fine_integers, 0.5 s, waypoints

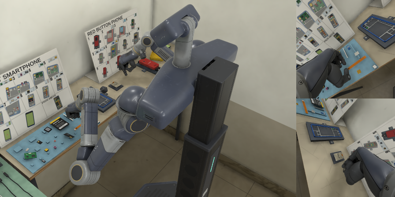R 484 -214 76, 0 0 -100, 77 64 0, 0, tips 21 44 80, 17 48 125, 6 44 74, -10 40 66, -22 39 60. L 421 188 61, -4 2 -100, -100 6 4, 4, tips 18 -33 106, 18 -61 108, 6 -44 74, -10 -40 66, -21 -39 60. Base. Camera -434 849 1078, 45 -62 -64, -79 -61 4
48407,-21427,7580,13310,28425,-18,0,2119,4448,8041,1737,4768,12451,605,4363,7425,-1020,4014,6579,-2192,3867,5980,42090,18824,6139,21487,-22721,-588,365,1772,-3348,10643,1822,-6069,10752,608,-4359,7399,-1035,-3975,6597,-2136,-3934,5952,0,0,0

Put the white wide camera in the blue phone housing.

48414,-21467,7559,13311,28427,-4,0,2116,4458,8048,1740,4832,12437,604,4363,7415,-1024,4015,6565,-2181,3869,5974,38889,11116,2462,23350,-21300,165,409,1777,-3355,10643,1786,-6010,10743,605,-4353,7372,-1045,-3980,6587,-2107,-3945,5959,6,4,0
